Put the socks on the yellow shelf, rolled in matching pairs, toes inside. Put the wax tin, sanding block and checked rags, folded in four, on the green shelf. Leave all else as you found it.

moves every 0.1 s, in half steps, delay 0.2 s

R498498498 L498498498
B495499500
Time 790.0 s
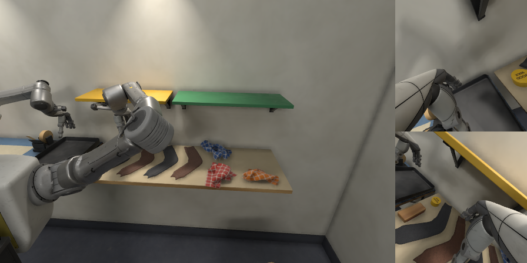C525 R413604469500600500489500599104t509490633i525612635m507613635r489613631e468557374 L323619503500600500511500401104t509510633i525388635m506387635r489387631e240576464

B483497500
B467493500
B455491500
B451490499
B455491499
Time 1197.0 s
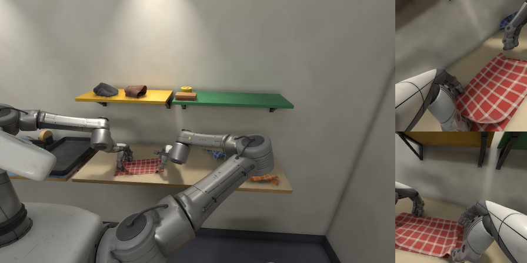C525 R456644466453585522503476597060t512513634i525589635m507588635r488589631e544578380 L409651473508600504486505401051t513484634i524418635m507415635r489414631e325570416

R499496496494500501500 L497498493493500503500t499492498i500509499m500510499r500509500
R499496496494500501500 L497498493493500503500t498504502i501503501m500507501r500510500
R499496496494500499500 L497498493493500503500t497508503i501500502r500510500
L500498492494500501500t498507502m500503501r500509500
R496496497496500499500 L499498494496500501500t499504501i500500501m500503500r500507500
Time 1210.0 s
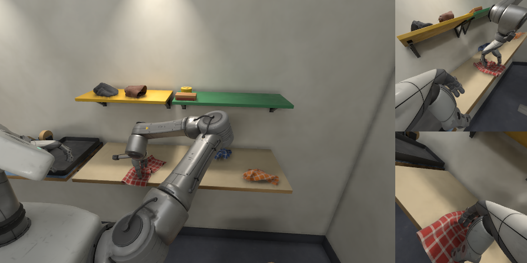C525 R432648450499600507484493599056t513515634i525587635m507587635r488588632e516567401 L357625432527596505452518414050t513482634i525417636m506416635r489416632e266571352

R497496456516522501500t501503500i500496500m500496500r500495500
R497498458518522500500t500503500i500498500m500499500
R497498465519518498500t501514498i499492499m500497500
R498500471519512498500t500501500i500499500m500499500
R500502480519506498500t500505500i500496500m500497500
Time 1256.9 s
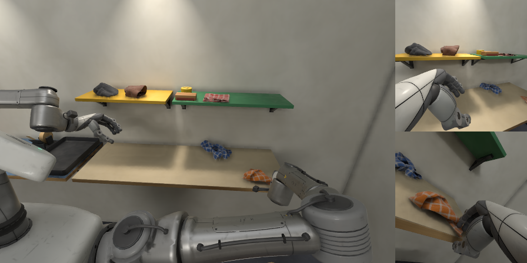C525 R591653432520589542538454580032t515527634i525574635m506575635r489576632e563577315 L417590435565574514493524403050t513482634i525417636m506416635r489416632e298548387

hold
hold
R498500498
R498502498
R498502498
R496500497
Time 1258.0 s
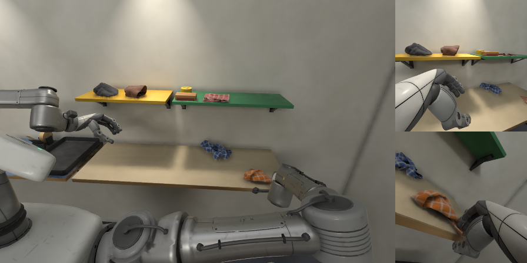C525 R590654430520588542538453580033t515527634i525574635m506576636r489576632e563578314 L417590434565574514493524403050t513482634i525417636m506416635r489416632e298548387

R494498489m500497499
R495498493m500497499
Rm500497499
hold
hold
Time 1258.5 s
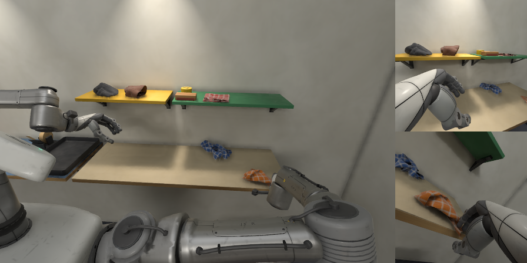C525 R589654428520588542538453580032t515526634i525574635m507575635r489576632e563578312 L417590434565574514493524403050t513482634i525417636m506416635r489416632e298548387

R500498502502500498500
R501496506
R502494511502500498500
R503494513502500498500
R503494513504500499500m500501501
R502494509
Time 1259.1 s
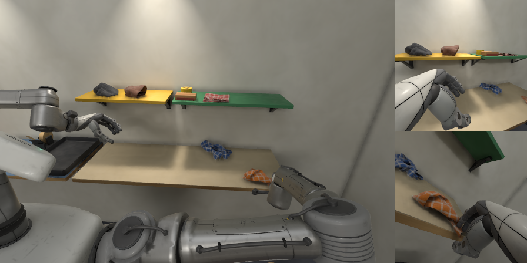C525 R590654431521587544537451579031t515526634i525574635m507573635r489576632e563578314 L417590434565574514493524403050t513482634i525417636m506416635r489416632e298548387

hold
Rm500501500
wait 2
R498496500498500500500t501504500i500497500m500496500r500496500
R498494500494500501500t501505500i500496500m500495500r500494500
R498494498491500504500t501505500i500496500m500495500
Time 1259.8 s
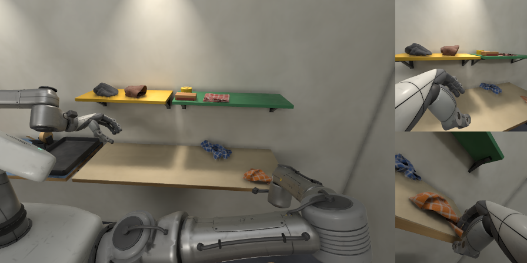C525 R591654432521587545537450579032t515526634i525574635m507575635r489576632e563577315 L417590434565574514493524403050t513482634i525417636m506416635r489416632e298548387

R500492498491500506500t501504500i500496500m500495500r500495500
R498490500491500506500i500499500m500499500r500496500
R498490502491500504500t501513496i499493498m500496498r500495500
R498490500491500504500t502524492i499487496m500493497r500495500
R500490500493500503500t502524491i499487496m500492497
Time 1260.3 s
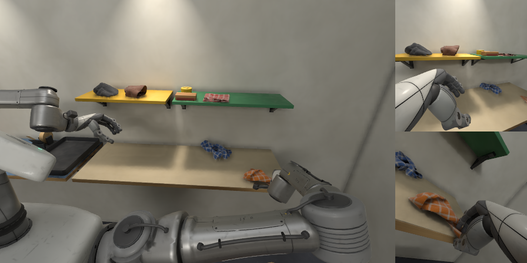C525 R591653432518591537539459582019t516533634i525569635m507568635r489567632e563577316 L417590434565574514493524403050t513482634i525417636m506416635r489416632e298548387

Rt501516494i500494498m500496499
Rt500511496m500498500r500498500
Rt500506498i500501501m500500501
Rt499503500i500503502m500501502r500498500
Rt500505499i500501501m500500501r500498500
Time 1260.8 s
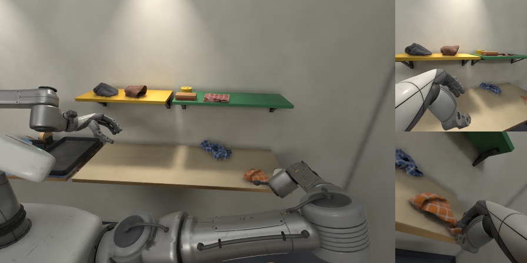C525 R591652432517593533540463584001t517543632i524559632m507561633r489562632e563577316 L417590434565574514493524403050t513482634i525417636m506416635r489416632e298548387

Rt501516494i499494498m500496499r500498500
R498498500t502522491i499489496m499494497r500498500
Rt502523490m499494497
R498496502t502523490i499491497r500499500
Rt502524489i498490496m500494498r500499500
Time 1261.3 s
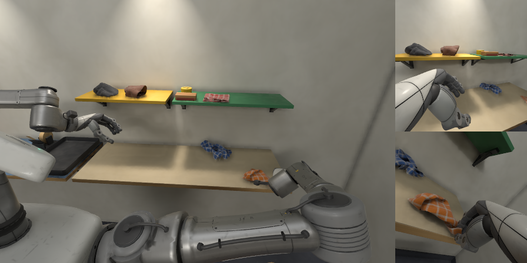C525 R591652431517593533540463584000t517543632i524558633m506559633r489560632e563577316 L417590434565574514493524403050t513482634i525417636m506416635r489416632e298548387

R498494500t503525488i498489495r500498500
Rt503527488i498488495m500494498
Rt503528487i498487495m500493498
Rt503529486i498486494m500493497
Rt503530484i498484493m500492496r500498500
Rt504531485m500493497
Rt503530485
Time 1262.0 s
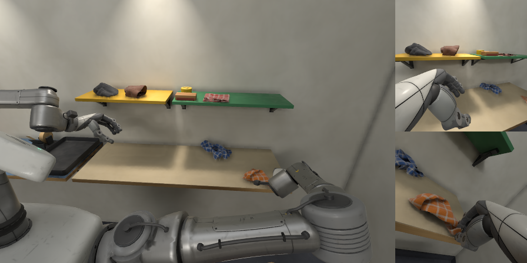C525 R591652431517593533540463584000t518545632i525558634m506554632r489557632e563577316 L417590434565574514493524403050t513482634i525417636m506416635r489416632e298548387

R497492504t503530485r500499500
R495484505500500502500t504531484i495484493m500497499r500498500
R492472507500498502500t504531484
R489462504498498502500t503530485i495483493
R487458501496498501500t502522490i497486495m499499500
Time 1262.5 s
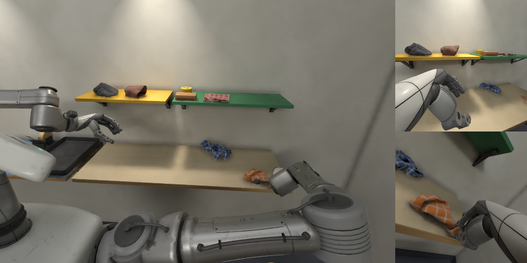C525 R590649432516593532539464585000t518547632i525558634m506551631r489554632e563577315 L417590435565574514493524403050t513482634i525417636m506416635r489416632e298548387

R485452501495496503500t501514494i498490496m500501501
R485450503495496503500t501511496i499490497r500499500
R483448503t501512496m500501501
R481446504498498502500t501512496
R476446505495496503500t501513495
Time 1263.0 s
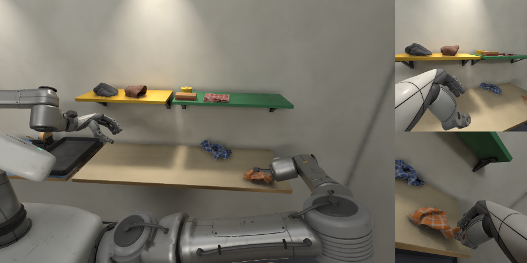C525 R587637433513595529538468587000t518547633i525560636m506552632r489553632e563577313 L417590434565574514493524403050t513482634i525417636m506416635r489416632e298548387

R470444506497494504500t501513495i498489496m500499500r500499500
R464442507499494504500t501513495
R460440508499492506500t501513495
R453436509499492506500t501513495
R449434510499492506500t501513495
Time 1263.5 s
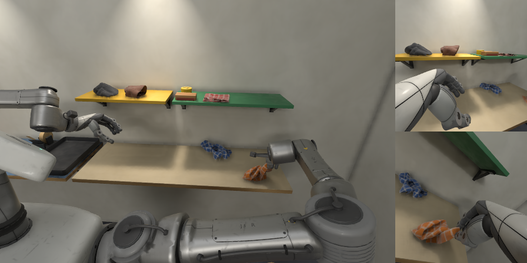C525 R578623435508596527534472590000t518547633i525560636m506552633r489552632e562576312 L417590434565574514493524403050t513482634i525417636m506416635r489416632e298548387

R445434509498490508500t501513495
R443434510500490508500t501513495
R441436510500490508500t501515494i498488495m500499500
R439440510500490508500t501513495i498489496
R439442508500492508500t501513495
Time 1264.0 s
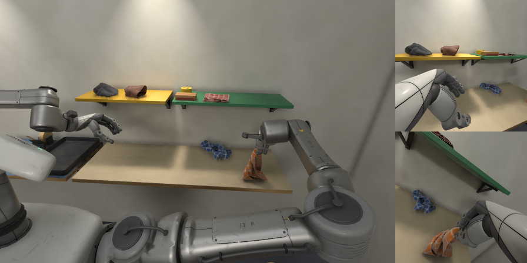C525 R564606438500596527529474592000t518547633i525560636m506552633r489552632e562574315 L417590434565574514493524403050t513482634i525417636m506416635r489416632e298548387

R439444508500492508500t501513495
R439446508501492506500t501514495
R437450507501492506500t501514495
R433452506499492506500t501514495i497488496
R429452507499492506500t501514495
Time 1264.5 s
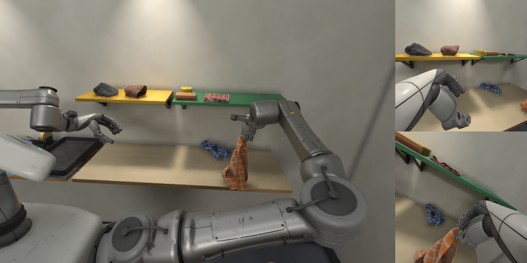C525 R549593440492596527524476594000t518547634i526560636m506552633r489552632e562572319 L417590434565574514493524403050t513482634i525417636m506416635r489416632e298548387

R425452509500492508500t501514494
R421452508500492508500t501515494m500498500
R419452507500492508500t501515494i498487495e488474536
R416452509501492506500t501515494
R414452508501492506500t501515494
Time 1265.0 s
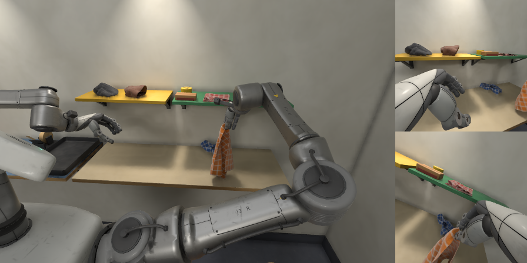C525 R528580443483595525518478596000t518547634i525559636m506551634r489552632e560566329 L417590434565574514493524403050t513482634i525417636m506416635r489416632e298548387

R414456508500492508500t501515494
R417458507500492508500t501515494
R419458507501492506500t502517493i496487495m500498499
R421460506501494506500t501515494i496488495
R425462507501494506500t501515494
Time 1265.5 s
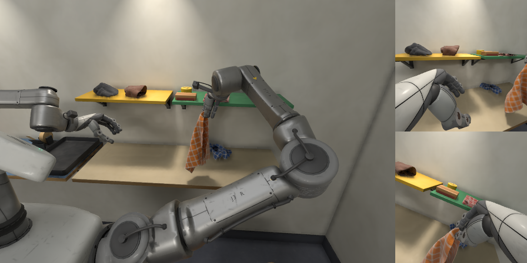C525 R506569445476594524512479597000t518547634i526559636m506551634r489552632e556559339 L417590434565574514493524403050t513482634i525417636m506416635r489416632e298548387

R429466506501494506500t502517493i497486495
R436470505501494506500t501515494i497487495e476472534
R444472504501496506500t501515494
R451474502501496504500t501515494
R461480502500496502500t501515494
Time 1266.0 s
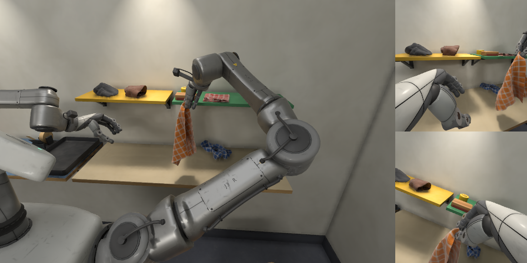C525 R489561447470593522509479597000t518547634i526559636m506551634r489552632e551554346 L417590435565574514493524403050t513482634i525417636m506416635r489416632e298548387

R471486502500498502500t501515494
R484492499t501515494
Rt501515494
Rt501515494
Rt501515494
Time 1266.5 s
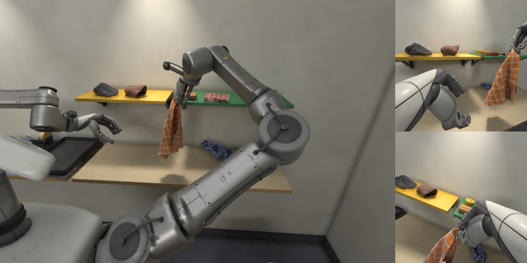C525 R481557448468592522508480598000t518547634i525559636m506551634r489552632e548550351 L417590435565574514493524403050t513482634i525417636m506416635r489416632e298548387

R498498500t501515494
Rt501515494
Rt501515494
Rt501515494
Rt501515494
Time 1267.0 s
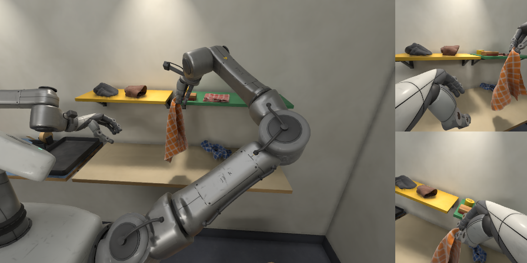C525 R481557448468592522508480598000t518547634i525559636m506551634r489552632e548550351 L417590435565574514493524403050t513482634i525417636m506416635r489416632e298548387

Rt501515494
Rt501515494
Rt501515494
Rt501515494
Rt501515494
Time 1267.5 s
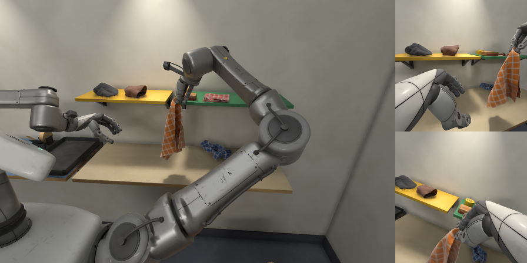C525 R481557448468592522508480598000t518547634i525559636m506551634r489552632e548550351 L417590434565574514493524403050t513482634i525417636m506416635r489416632e298548387

Rt501515494
Rt501515494
Rt501515494
Rt501515494
Rt501515494
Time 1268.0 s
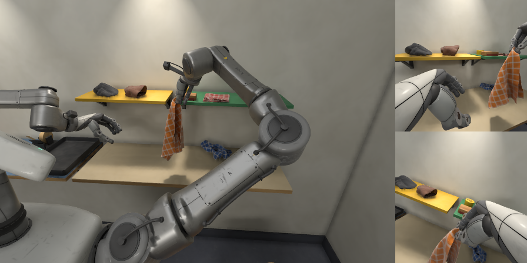C525 R481557448468592522508480598000t518547634i525559636m506551634r489552632e548550351 L417590434565574514493524403050t513482634i525417636m506416635r489416632e298548387

Rt501515494
Rt501515494
Rt501515494
Rt501515494
Rt501515494
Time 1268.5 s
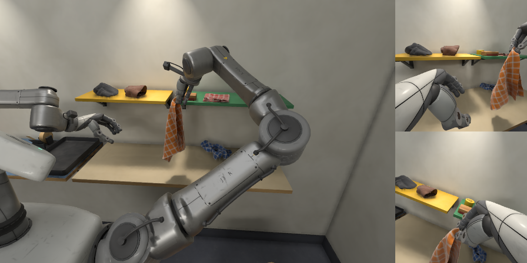C525 R481557448468592522508480598000t518547634i525559636m506551634r489552632e548550351 L417590434565574514493524403050t513482634i525417636m506416635r489416632e298548387

Rt501515494
Rt501515494
Rt501515494
Rt501515494
Rt501515494
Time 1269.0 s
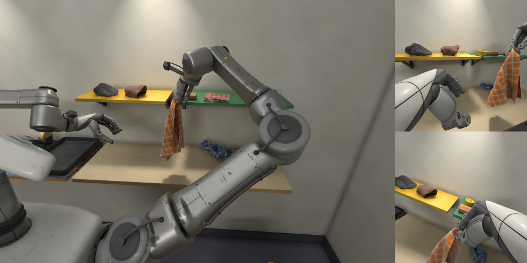C525 R481557448468592522508480598000t518547634i525559636m506551634r489552632e548550351 L417590434565574514493524403050t513482634i525417636m506416635r489416632e298548387

Rt501515494
Rt501515494
Rt501515494
Rt501515494
Rt501515494
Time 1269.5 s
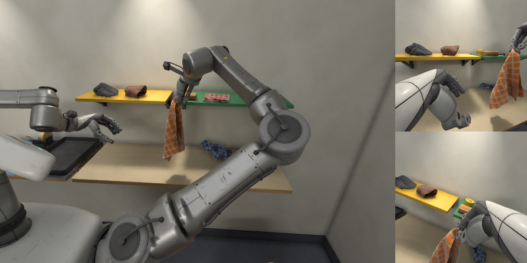C525 R481557448468592522508480598000t518547634i525559636m506551634r489552632e548550351 L417590434565574514493524403050t513482634i525417636m506416635r489416632e298548387

Rt501515494
Rt501515494
Rt501515494
Rt501515494
Rt501515494
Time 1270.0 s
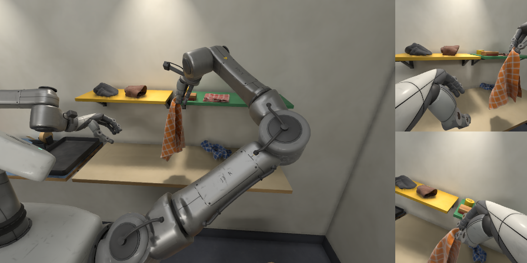C525 R481557448468592522508480598000t518547634i525559636m506551634r489552632e548550351 L417590434565574514493524403050t513482634i525417636m506416635r489416632e298548387

Rt501515494
Rt501515494
Rt501515494
Rt501515494
Rt501515494
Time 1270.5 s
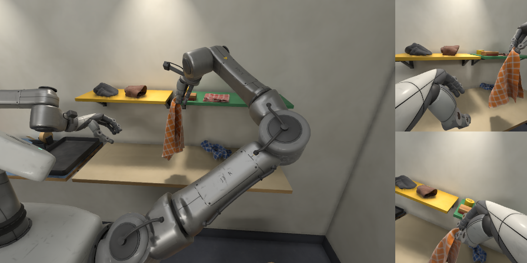C525 R481557448468592522508480598000t518547634i525559636m506551634r489552632e548550351 L417590434565574514493524403050t513482634i525417636m506416635r489416632e298548387

Rt501515494
Rt501515494
Rt501515494
Rt501515494
Rt501515494
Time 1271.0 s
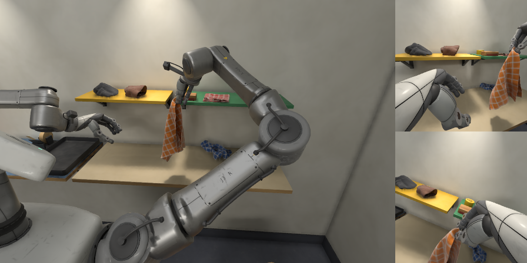C525 R481557448468592522508480598000t518547634i525559636m506551634r489552632e548550351 L417590434565574514493524403050t513482634i525417636m506416635r489416632e298548387

Rt501515494
Rt501515494
Rt501515494
Rt501515494
Rt501515494
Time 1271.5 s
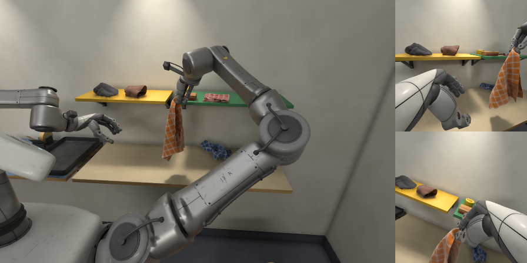C525 R481557448468592522508480598000t518547634i525559636m506551634r489552632e548550351 L417590434565574514493524403050t513482634i525417636m506416635r489416632e298548387

Rt501515494
Rt501515494
Rt501515494
Rt501515494
Rt501515494
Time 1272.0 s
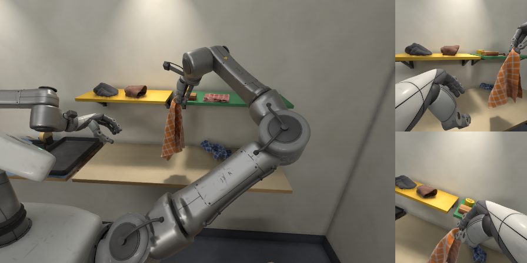C525 R481557448468592522508480598000t518547634i525559636m506551634r489552632e548550351 L417590434565574514493524403050t513482634i525417636m506416635r489416632e298548387

Rt501515494
Rt501515494
Rt501515494
Rt501515494
Rt501515494
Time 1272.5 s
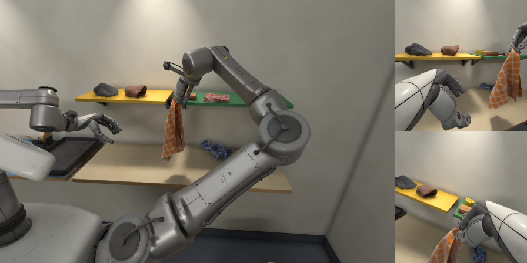C525 R481557448468592522508480598000t518547634i525559636m506551634r489552632e548550351 L417590434565574514493524403050t513482634i525417636m506416635r489416632e298548387

Rt501515494
Rt501515494
Rt501515494
Rt501515494
Rt501515494
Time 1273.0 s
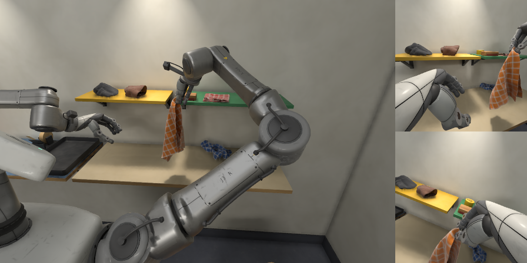C525 R481557448468592522508480598000t518547634i525559636m506551634r489552632e548550351 L417590434565574514493524403050t513482634i525417636m506416635r489416632e298548387

Rt501515494
Rt501515494
Rt501515494
Rt501515494
Rt501515494
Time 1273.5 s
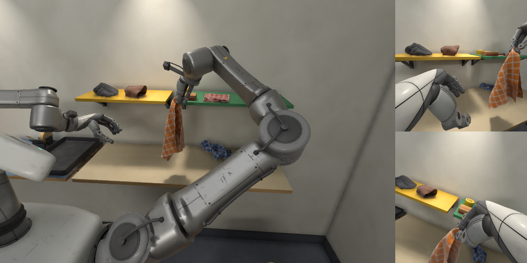C525 R481557448468592522508480598000t518547634i525559636m506551634r489552632e548550351 L417590434565574514493524403050t513482634i525417636m506416635r489416632e298548387

Rt501515494
Rt501515494
Rt501515494 Lt500498500i500501500r500501500
R496498497t501515494 L501498496500498498500t501495500i500504500m500504500r500505500
R493498496t501515494 L504498491498494498500t501494500i500505500m500505500r500506500
R490496498t501515494 L507498487497490495500t501495500i500505500m500505500r500506500
R488496499t501515494 L510500484495486495500t501496500i500505500m500505500
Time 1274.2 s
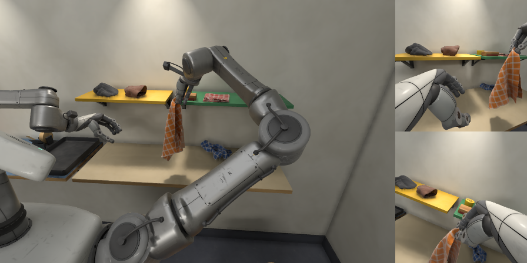C525 R481557448468592522508480598000t518547634i525559636m506551634r489552632e548550351 L418590434566574515495524403043t514478634i525420636m506419635r489420632e299547387

R484498499t501515494 L510498480495484493500t500492498i500505499m500503499
R482500498t501515494 L513498478498482491500t500500501i500502500m500501500
R480498498t501515494 L515498479498480491500t500498500i500502500m500501500
R480498500t501515494 L517498479496478491500t500490498i499507499m500504499
R480498500t501515494 L517500477496478491500t500501500i500499500m500501500
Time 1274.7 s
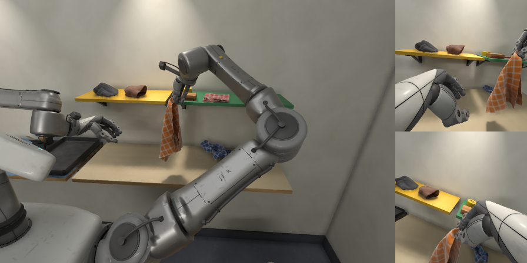C525 R477557448468592522508480598000t518547634i525559636m506551634r489552632e546549353 L421590430568570523512520403033t515474634i525425635m506423635r489424632e305543390

R480498498t501515494 L517500477496478489500
R480498498t501515494 L519500479496478489500t499507501
R480498500t501515494 L520498482498478489500e565474514
R482498500t501515494 L521500486498478489500
R484498499t501515494 L521500488498478489500
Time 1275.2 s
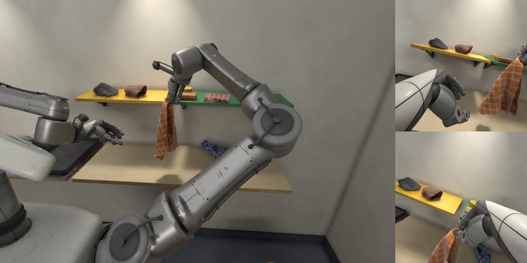C525 R473557449468592522508480598000t518547634i525559636m506551634r489552632e545548354 L426590426569564533531515406033t515474634i525424635m506425635r489424632e316539393

R484498499t501515494 L522500490498478489500
R482498498t501515494 L524500495500480490500
R482498498t501515494 L527502498502478490500
R482498498t501515494 L529502500502476490500
R484498499t501515494 L533502499501476488500
